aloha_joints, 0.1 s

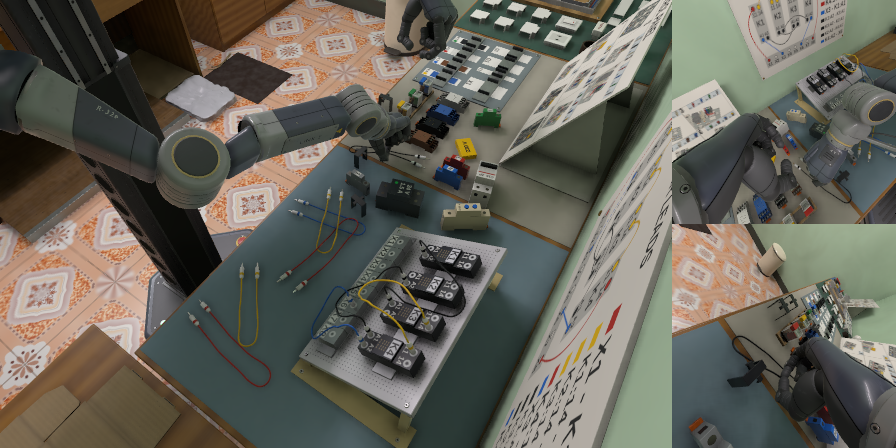R joints -31 62 -76 39 78 -40 -50, 404 313 21, 24 7 -97, -27 96 0, 0, tips 17 40 107, 19 51 108, 7 44 65, -10 41 58, -21 41 52. L joints 96 72 -76 97 102 -74 -12, 410 377 231, -9 -35 -93, -97 26 -1, 10, tips 18 -30 106, 18 -65 108, 6 -44 74, -10 -40 66, -21 -39 59. Torso joints 613. Base. Camera 746 -315 734, -37 46 -80, 82 58 -5
[1.675, 1.257, -1.327, 1.689, 1.783, -1.297, -0.204, 0.10, 0.018, -0.030, 0.106, 0.018, -0.065, 0.108, 0.006, -0.044, 0.074, -0.010, -0.040, 0.066, -0.021, -0.039, 0.059, -0.542, 1.076, -1.321, 0.688, 1.365, -0.692, -0.870, 0.00, 0.017, 0.040, 0.107, 0.019, 0.051, 0.108, 0.007, 0.044, 0.065, -0.010, 0.041, 0.058, -0.021, 0.041, 0.052, 0.613, 0.000, 0.000, 0.000]

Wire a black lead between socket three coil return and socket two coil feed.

[1.654, 1.276, -1.308, 1.570, 1.817, -1.330, -0.297, 0.10, 0.018, -0.029, 0.107, 0.017, -0.065, 0.108, 0.006, -0.044, 0.073, -0.010, -0.040, 0.066, -0.021, -0.039, 0.060, -0.504, 1.114, -1.330, 0.770, 1.332, -0.744, -0.795, 0.00, 0.018, 0.043, 0.105, 0.020, 0.048, 0.106, 0.007, 0.044, 0.067, -0.010, 0.042, 0.059, -0.021, 0.041, 0.054, 0.613, 0.000, 0.000, 0.000]
